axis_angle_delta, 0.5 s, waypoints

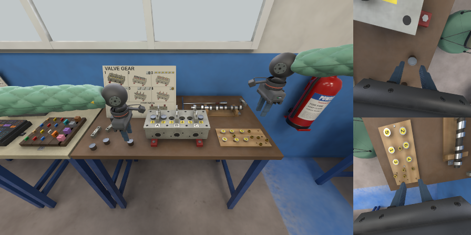R 654 -393 152, 0 0 -100, 100 3 0, 32. L 585 225 67, 0 0 -100, -100 0 0, 40. Base. Head 0 39. Camera 146 -1 532, 77 0 -64, 0 -100 0

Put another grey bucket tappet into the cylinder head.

right position: 0.0 0.0 0.0
left position: 0.0 -0.1 -3.9
base: 0.0 0.0 0.0
